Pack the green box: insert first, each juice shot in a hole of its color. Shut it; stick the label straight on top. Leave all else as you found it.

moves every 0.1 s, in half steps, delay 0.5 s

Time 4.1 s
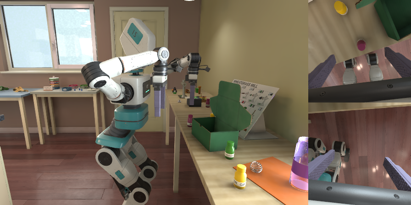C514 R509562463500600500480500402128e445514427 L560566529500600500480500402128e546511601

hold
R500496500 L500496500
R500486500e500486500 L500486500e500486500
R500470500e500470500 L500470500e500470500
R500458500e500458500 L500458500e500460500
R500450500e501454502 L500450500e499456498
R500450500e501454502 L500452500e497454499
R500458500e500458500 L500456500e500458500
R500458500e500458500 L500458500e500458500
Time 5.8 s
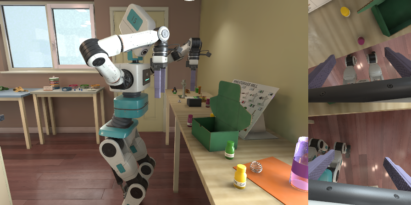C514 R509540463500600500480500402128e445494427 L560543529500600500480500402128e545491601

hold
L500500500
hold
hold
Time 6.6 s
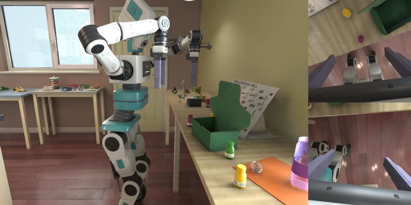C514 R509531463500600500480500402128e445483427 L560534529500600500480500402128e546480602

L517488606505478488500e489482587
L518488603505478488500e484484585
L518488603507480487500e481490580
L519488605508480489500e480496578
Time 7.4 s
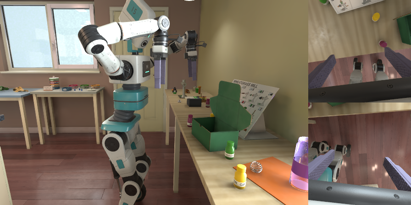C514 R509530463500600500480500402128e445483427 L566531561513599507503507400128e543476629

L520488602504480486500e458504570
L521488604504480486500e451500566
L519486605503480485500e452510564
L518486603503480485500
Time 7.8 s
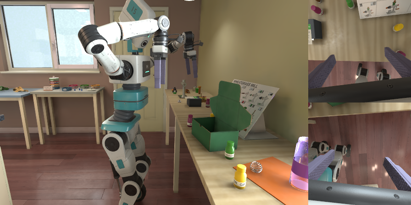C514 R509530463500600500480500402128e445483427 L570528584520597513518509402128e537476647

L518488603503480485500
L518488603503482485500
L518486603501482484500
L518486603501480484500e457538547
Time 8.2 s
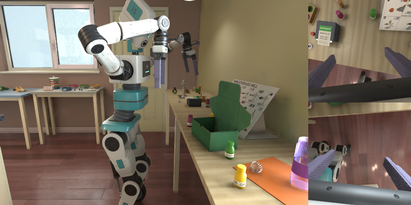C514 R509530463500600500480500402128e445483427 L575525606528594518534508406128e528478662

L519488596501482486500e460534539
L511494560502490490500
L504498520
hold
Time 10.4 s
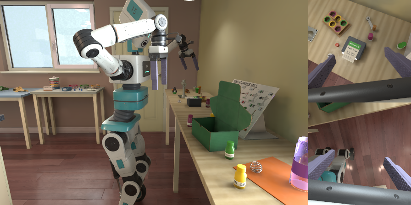C514 R508531457504600504464505407128e440488426 L581521642541587526555500416128e513492680

R505512484508520498500
R507514487509518500500
R508516489510518497500
R511516490510518497500e501538493
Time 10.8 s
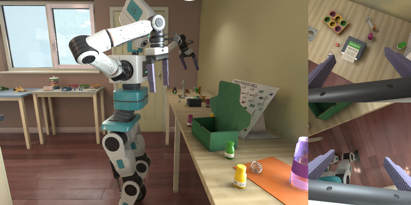C514 R508532453508599508453511412128e437493425 L581521642541587526555500416128e513492680

R513516495509516500500e508528494
R518518500509514500500e516532492
R522518502509512500500e519534490
R524514503507512501500e528530492
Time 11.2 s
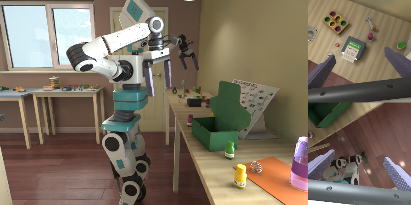C514 R509535450512598514440519422128e435503423 L581521642541587526555500416128e513492680

R525512505505512502500
R527512508504510503500
R530510509501508502500e538518496
R530508509497508504500e537504497 Le498496501
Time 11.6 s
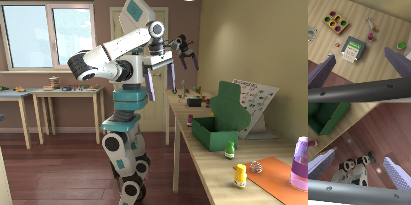C514 R512539449515597520432525431128e438510421 L581521642541587526555500416128e513492680

R531504506495508503500e535494497 Le497498499
R534500505492508502500e541492501
R536496504490508503500e543486500
R533494498488508502500e538480503
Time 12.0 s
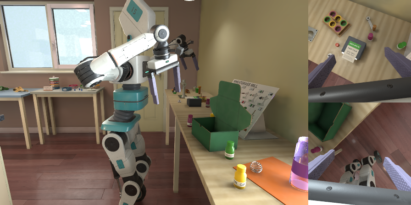C514 R517541450515596523426526438128e443514420 L581521642541587526555500416128e513492680

R528494494484508499500e531478504
R527490490481508499500e531476504
R527486486479510500500e528466506
R524484481479510500500e523466506
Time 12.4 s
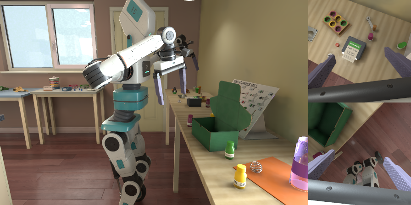C514 R525542452514597518422522442128e454513419 L581521642541587527555500416128e513491680

R520480478478510498500e520464508
R517480477478510498500e515464508
R516476474478512496500e512462510
R513474473478512496500e509466509
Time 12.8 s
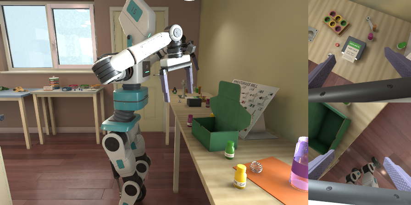C514 R531541450514599505418515444128e461507420 L581521642541587527555500416128e513491680

R510472472480512497500e505464509
R507472471482512496500e501462511
R506472472482512496500e498468510
R502472474482510496500e498472510
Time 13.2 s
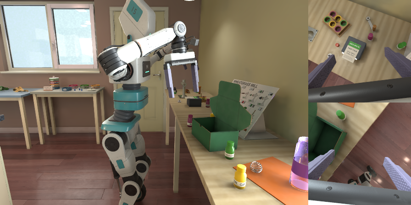C514 R535536445515598488414507449128e465499422 L581521642541587527555500416128e513491680

R500474475484510495500e496474509
R499476476486510496500e495476507
R498478479489508497500e497478508
R500480482489508497500e497482506
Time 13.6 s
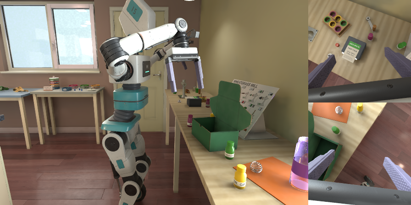C514 R537531440515595474410502456128e465493423 L581521642541587527555500416128e513491680

R500484487492506497500e498486505
R497490490495504498500e497492504
R498492492496504500500e499494503
R498496496497502499500e499496503
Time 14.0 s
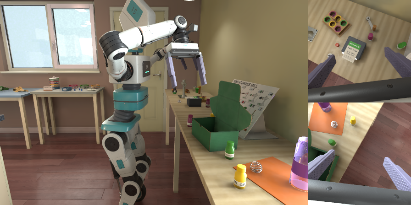C514 R537525434516591461407501463128e465487425 L581521642541587526555500416128e513491680

hold
R500500500
hold
hold
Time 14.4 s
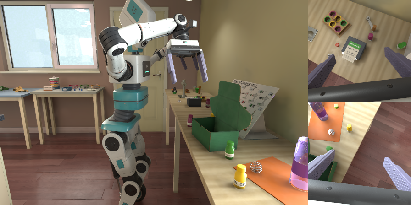C514 R537522431516588455405500468128e464484426 L581521642541587526555500416128e513491680

B503500500
B513500500
B527500500
B541500500
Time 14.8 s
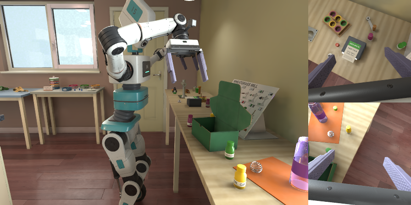C514 R537521430516587454405500468128e464484427 L581521642541587526555500416128e513491680

B551500500
B557500500
B559500500
B556500500
B549500500
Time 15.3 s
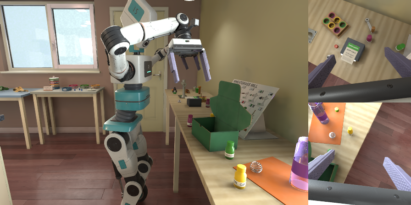C514 R542521430516587454405501468128e469484425 L586521641541587526555499416128e518491679

B538500500
B524500500
B509500500
hold
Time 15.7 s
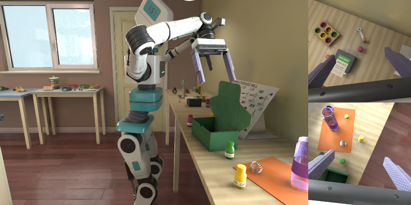C514 R569521424516587454405500468128e498484419 L613521636541587526555500416128e547491673

hold
hold
hold
hold
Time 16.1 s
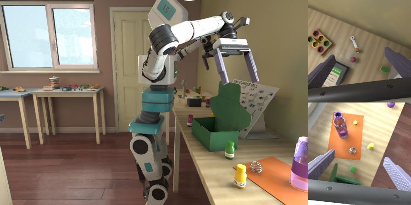C514 R584522421515588454405500469128e510484417 L628521633540588527555500416128e559491671

hold
hold
B499500493
B498500482
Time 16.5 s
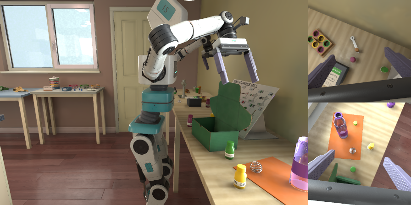C514 R583521421516587454405500468128e509484417 L627521633541587526555500416128e558491671

B497500469
R496500497 L501498497 B496500457
L501500497 B495500446
L501500497 B494500437
L499500498 B494501431
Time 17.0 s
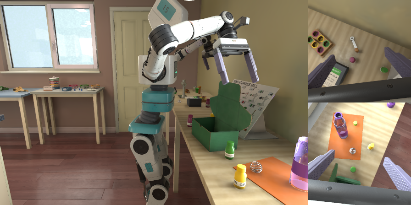C514 R581521420515587454405500470128e506484417 L628521631541587526553500415128e561491669

L499500498 B493501427
R500500500 B493501425
B493500424
B493500427
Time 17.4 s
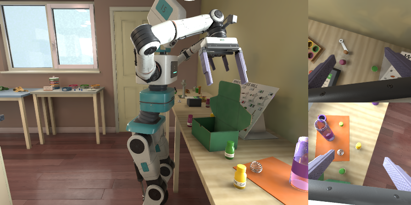C514 R560521410508587452401500483128e483484418 L637521613544587520541500409128e577491659

B494500432
B494501439
B495501448
L501500502 B496500458
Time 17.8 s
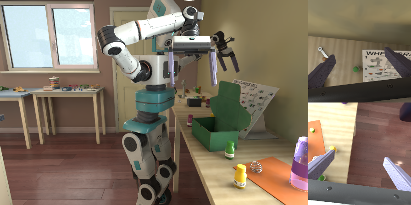C514 R529521402499587451400500503128e459484424 L644521586547587511523500403128e593491645

B498500470
R502500499 L501500502 B499500483
R504500500 L502500504 B497500494
B486500497
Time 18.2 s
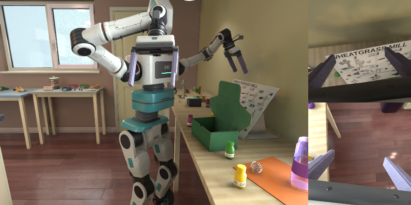C514 R492521400488587453403500525128e426484439 L646521553549587500500500400128e610491620

B470500495
B457500492
L494496506 B452500490
B456500491
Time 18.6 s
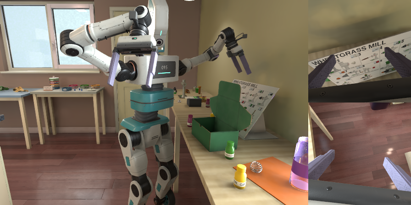C514 R479521401484587454406500533128e419484444 L645521542549587496492500400128e613491614

B467500493
B484500497
hold
hold
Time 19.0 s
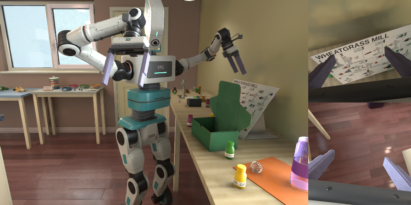C514 R471521410483587455406500534128e411484453 L637521548548587496491500400128e607491620

hold
hold
hold
hold
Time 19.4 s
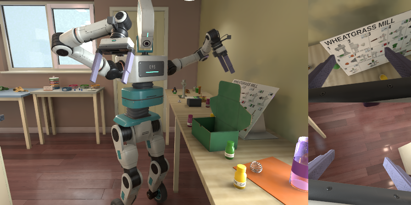C514 R457521422483587454407501536128e399484466 L627521557549587494489500401128e599491629

L509536525496502502460
L515570553494504501460
L514576574495504503460
L507564582496504505500
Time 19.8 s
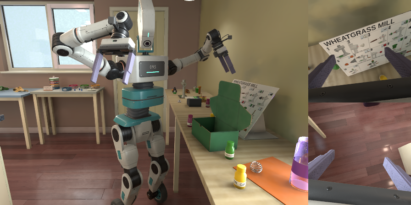C514 R458521421483587455407500536128e399484465 L628521556548587494489500401128e599491629

L500550590498504505500
L498538598501504506460
L497532601501502506476
L496528604502502508500e443566546
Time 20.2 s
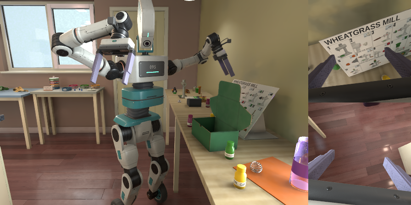C514 R458521421483587455407500536128e399484465 L630531564548587491487497401128e597505640

L497522606504502507500e434544551
L498518607504502507500e430526551
L500516606504502507500e427512550
L501516606504502507500e428498544
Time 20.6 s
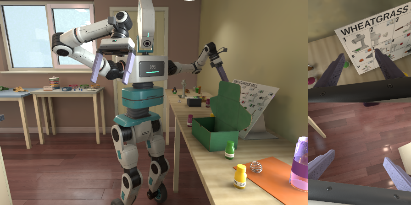C514 R458521421483587455407500536128e399484465 L630541584544589488483494402065e587526654

L501514606504502507500e426486544
L502514607504502507500e429476537
L504516606504502507500e430462535
L506516605504502507500e438456528
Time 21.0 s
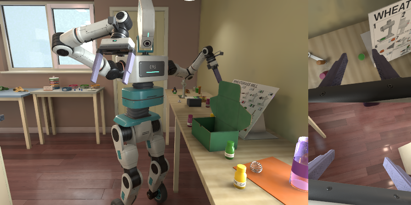C514 R458521421483587455407500536128e399484465 L630546607539591487482494402065e571533665

L504516606504502507500e453470518
L502516607501504506500
L500520606501504506500
L499520605503502505500
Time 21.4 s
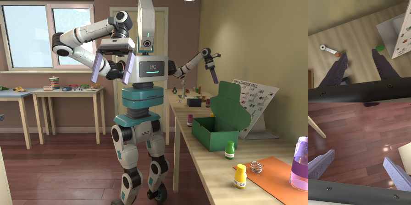C514 R458521421483587455407500536128e399484465 L630549630533594488480495402065e555528673

L496520604505502504500
L492522604504502503500
L487522604504502503500
L483522604504502503500
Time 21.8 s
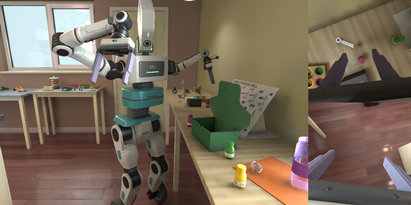C514 R458521421483587455407500536128e399484465 L631553653528595488477495403065e548524676

L477522602503502501500e491504500
L472522601504502498500
L469522600505502497500
L466522599505502497500
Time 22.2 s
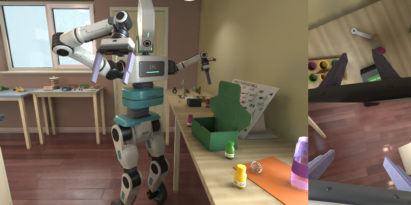C514 R458521421483587455407500536128e399484465 L630557676524596489476495403065e545523677

L461524597504502495500
L461524589504502495500
L474514554
L494504519
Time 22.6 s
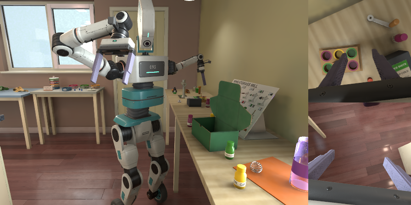C514 R458521421483587455407500536128e399484465 L624562699524597490474496404065e543522677

hold
hold
hold
hold
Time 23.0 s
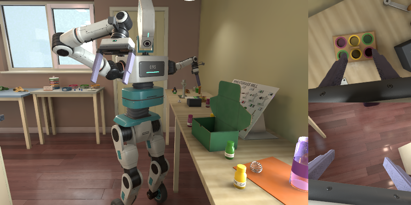C514 R458521421483587455407500536128e399484465 L616567718526596491472499404065e543521677

L519542497
L536584495500502500500
L541598492
L533590494
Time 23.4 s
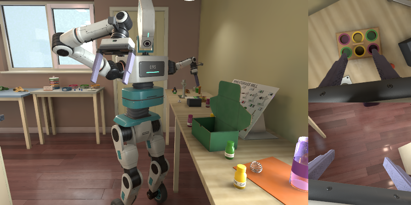C514 R458521421483587455407500536128e399484465 L616567719526596492472500404065e543521677

L522572495
L515554494
L507530496
hold
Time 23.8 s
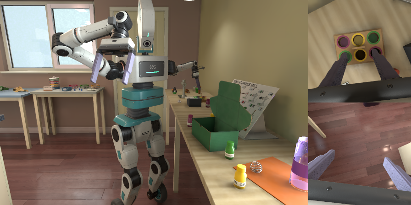C514 R459521421483587455407500536128e399484465 L622581718526596492471500404065e547528676

hold
L500498500500500500473
hold
hold
